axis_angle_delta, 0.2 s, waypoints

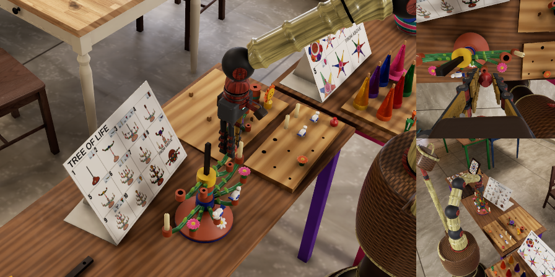R 439 433 286, 0 -1 -100, 15 -99 1, 26. Base. Camera -285 1311 1387, 49 -53 -69, -71 -71 4

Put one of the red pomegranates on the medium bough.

position: 0.1 0.1 -1.7; rotation: 0.64 -0.44 0.64 0.6; gripper: 1.8
base: 0.0 0.0 0.0
